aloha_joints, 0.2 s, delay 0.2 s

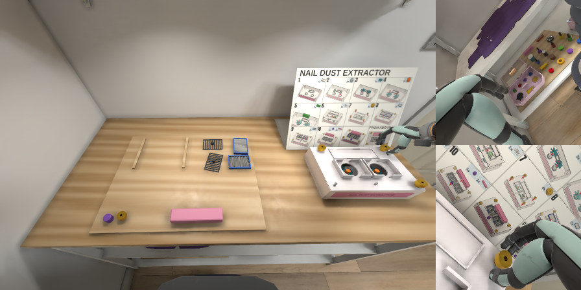R joints 53 92 -58 70 120 -46 0, 543 -584 879, -2 0 -100, 100 -2 -2, 32, tips 13 17 104, 20 62 105, 5 62 106. L joints -37 25 -17 81 39 9 -22, 70 331 469, 0 0 -100, -100 0 0, 81, tips 13 10 103, 18 -89 104, 3 -89 105. Torso joints 195. Base. Head 0 38. Camera 173 -1 1312, 66 0 -75, 0 -100 0
[-0.642, 0.436, -0.301, 1.419, 0.689, 0.160, -0.389, 1.00, 0.013, 0.010, 0.103, 0.018, -0.089, 0.104, 0.003, -0.089, 0.105, 0.926, 1.604, -1.016, 1.228, 2.097, -0.795, 0.006, 0.40, 0.013, 0.017, 0.104, 0.020, 0.062, 0.105, 0.005, 0.062, 0.106, 0.195, 0.000, 0.000, 0.000, 0.000, 0.662]

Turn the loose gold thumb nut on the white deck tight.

[-0.643, 0.436, -0.301, 1.419, 0.689, 0.161, -0.389, 1.00, 0.013, 0.010, 0.103, 0.018, -0.089, 0.104, 0.003, -0.089, 0.105, 0.884, 1.572, -0.943, 1.146, 2.273, -0.862, -0.262, 0.40, 0.013, 0.017, 0.104, 0.020, 0.062, 0.105, 0.005, 0.062, 0.106, 0.195, 0.000, 0.000, 0.000, 0.000, 0.662]
